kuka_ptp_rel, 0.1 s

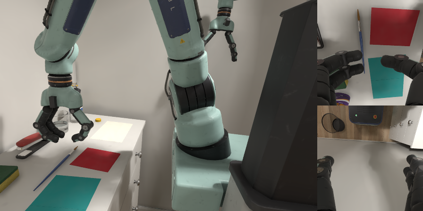R joints -44 28 5 80 -49 107 -72, 443 78 1258, 0 0 -100, 0 100 0, 152, tips 0 -92 177, 15 90 178, -15 90 178. L joints 8 -20 -79 129 -45 45 14, 4 603 951, 0 -1 -100, 2 -100 1, 34, tips 0 32 159, 15 -24 160, -15 -24 160. Torso joints 531. Camera -443 293 1237, 95 5 -29, 8 -99 9

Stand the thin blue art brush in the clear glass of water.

L: PTP_REL {A1 -3.85, A2 -0.42, A3 -4.70, A4 -1.01, A5 -0.43, A6 -0.68, A7 -0.32}
L: GRIP(26.1)
L: SET_thumb({thumb_x 0.0, thumb_y -1.4, thumb_z -0.1})
